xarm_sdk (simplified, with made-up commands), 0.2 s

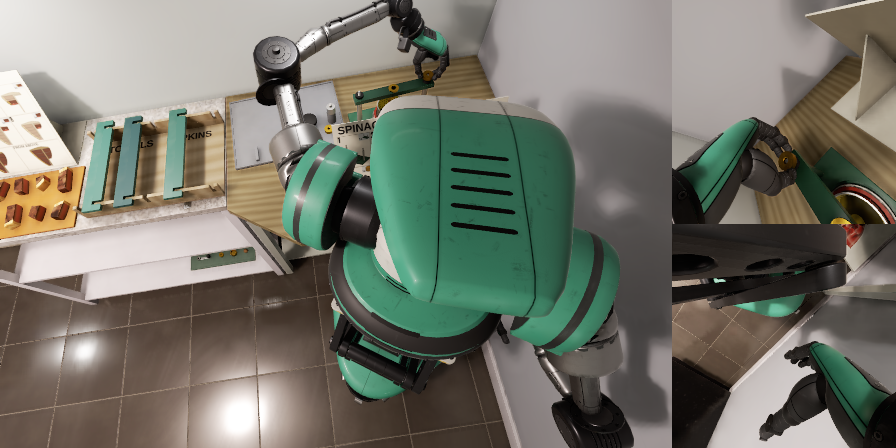R 36 -255 785, -67 -59 -46, 40 23 -89, 96, tips 15 -12 123, 21 106 124, 4 106 125, -13 107 122, -28 104 102. L 571 169 1036, 1 0 -100, -40 92 0, 23, tips 15 -29 124, 23 -66 125, 6 -66 125, -10 -43 56, -22 -41 51. Base. Camera -212 14 1778, 33 24 -91, 43 -90 -8
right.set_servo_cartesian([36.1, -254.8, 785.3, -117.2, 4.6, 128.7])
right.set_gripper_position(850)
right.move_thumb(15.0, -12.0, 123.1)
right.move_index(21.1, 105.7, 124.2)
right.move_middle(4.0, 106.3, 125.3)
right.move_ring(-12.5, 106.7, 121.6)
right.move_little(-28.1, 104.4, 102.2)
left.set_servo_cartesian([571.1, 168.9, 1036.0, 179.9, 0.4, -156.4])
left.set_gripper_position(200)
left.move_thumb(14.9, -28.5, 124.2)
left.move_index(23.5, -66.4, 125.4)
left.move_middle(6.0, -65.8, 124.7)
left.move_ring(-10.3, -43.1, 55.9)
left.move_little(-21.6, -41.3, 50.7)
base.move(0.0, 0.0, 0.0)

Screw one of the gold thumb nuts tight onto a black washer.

right.set_servo_cartesian([36.2, -254.8, 784.8, -117.2, 4.6, 128.7])
left.set_servo_cartesian([572.0, 168.6, 1035.0, 180.1, 0.4, -181.5])
left.set_gripper_position(67)
left.move_thumb(14.9, -34.0, 122.7)
left.move_index(23.5, -63.9, 124.9)
left.move_middle(6.0, -63.8, 123.7)
left.move_ring(-10.2, -42.5, 55.9)
left.move_little(-21.1, -41.3, 50.6)
base.move(0.0, -0.1, 0.0)
